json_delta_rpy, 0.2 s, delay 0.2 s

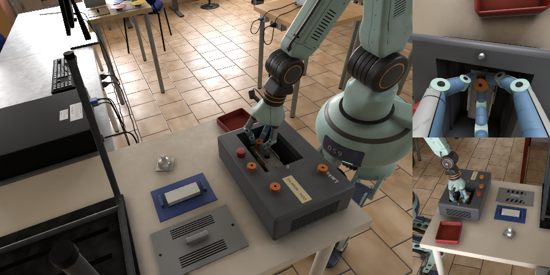R 307 -151 80, 15 -15 -98, -70 68 -21, 19, tips 0 -18 147, 14 9 146, -15 9 147. Base. Camera 825 254 664, -46 -60 -65, -74 67 -9

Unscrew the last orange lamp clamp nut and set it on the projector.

{"arm": {"position": {"x": -0.1, "y": 0.0, "z": 13.5}, "grip": 0.03}}
